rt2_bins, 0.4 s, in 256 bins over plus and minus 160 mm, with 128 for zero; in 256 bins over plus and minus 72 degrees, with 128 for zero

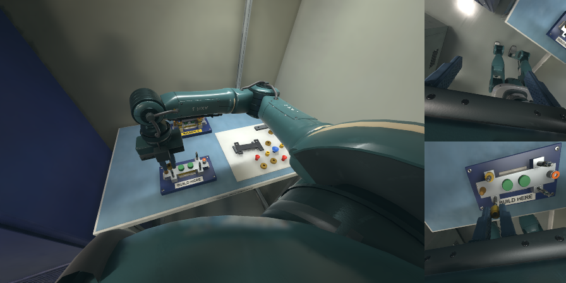R 385 -80 108, 0 0 -100, -29 -96 0, 15. L 300 217 337, 0 0 -100, 0 -100 0, 110. Base. Head -34 46. Camera 96 -46 476, 58 -40 -71, -57 -82 0

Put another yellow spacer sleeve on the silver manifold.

0 128 128 122 128 128 128 255 128 128 128 128 128 128 0 128 128 128 128 128
